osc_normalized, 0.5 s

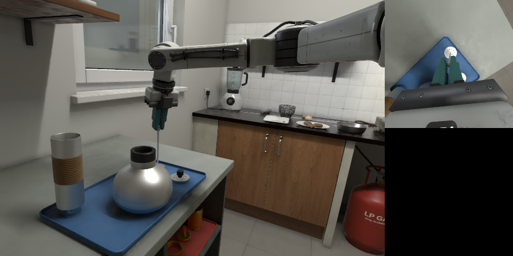R 851 -424 153, 17 -14 -97, -63 -78 0, 11. Camera 511 253 339, 30 -92 -24, -94 -32 6

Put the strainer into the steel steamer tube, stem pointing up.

[0.070, 0.352, 0.445, -0.001, -0.003, 0.045, 0.99]
